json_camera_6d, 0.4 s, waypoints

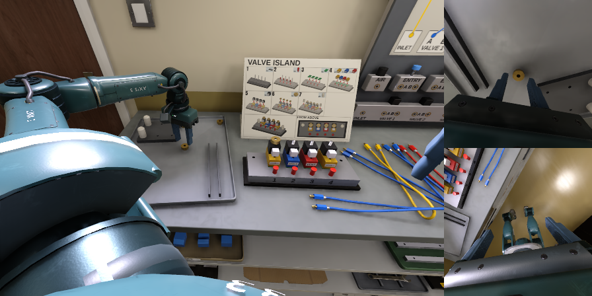R 264 49 173, 0 77 64, 70 46 -55, 110. L -136 -32 666, 0 77 64, -89 -30 36, 41. Base. Head 46 40. Camera 1354, 0 -77 -64
{"right": {"position": [0.264, 0.049, 0.173], "rotation": [0.717, -0.448, 0.534, 0.697, 0.462, -0.549], "gripper": 0.110}, "left": {"position": [-0.136, -0.032, 0.666], "rotation": [-0.465, 0.566, -0.681, -0.885, -0.297, 0.358], "gripper": 0.041}, "base": [0.000, 0.000, 0.000], "head": [0.799, 0.696]}

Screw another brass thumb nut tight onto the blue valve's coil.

{"right": {"position": [0.264, 0.049, 0.173], "rotation": [0.717, -0.448, 0.534, 0.697, 0.462, -0.549], "gripper": 0.110}, "left": {"position": [-0.137, -0.010, 0.685], "rotation": [-0.468, 0.565, -0.679, -0.884, -0.300, 0.360], "gripper": 0.041}, "base": [0.000, 0.000, 0.000], "head": [0.797, 0.696]}
